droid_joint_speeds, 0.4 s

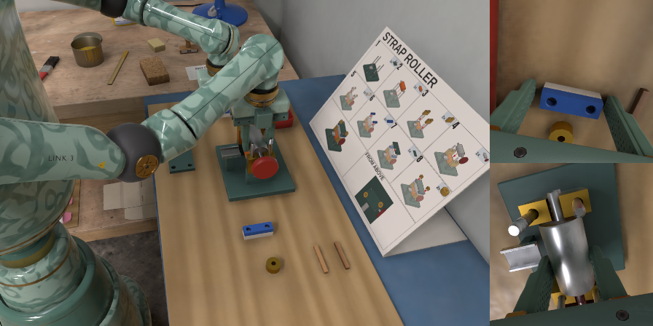R joints 52 -20 -22 56 133 137 70, 524 18 100, 0 0 -100, 100 -1 0, 39. L joints 56 38 -68 85 93 -102 -17, 488 242 23, 0 0 -100, -100 1 0, 75. Torso joints 421. Base. Camera 330 -609 686, 19 69 -70, 97 -23 3

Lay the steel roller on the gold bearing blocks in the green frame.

[-0.01, -0.01, 0.02, 0.00, -0.02, -0.02, 0.00, 0.51, 0.00, 0.00, 0.00, -0.01, 0.00, 0.00, 0.00, 0.58, -0.002, 0.000, 0.000, 0.000]
